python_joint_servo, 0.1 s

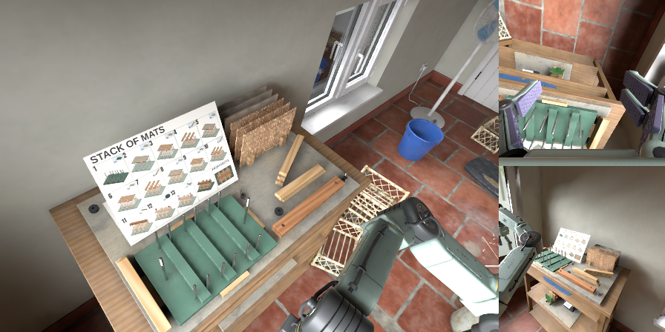R joints -6 116 -77 75 110 -108 84, 599 407 228, 4 0 -100, -5 100 0, 107. Torso joints 618. Base. Camera 654 579 891, 34 -56 -76, -78 -62 11
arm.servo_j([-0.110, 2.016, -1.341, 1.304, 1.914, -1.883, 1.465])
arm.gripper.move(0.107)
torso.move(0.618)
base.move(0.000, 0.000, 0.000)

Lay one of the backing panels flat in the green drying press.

arm.servo_j([-0.006, 2.026, -1.313, 1.457, 1.805, -1.836, 1.305])
arm.gripper.move(0.067)
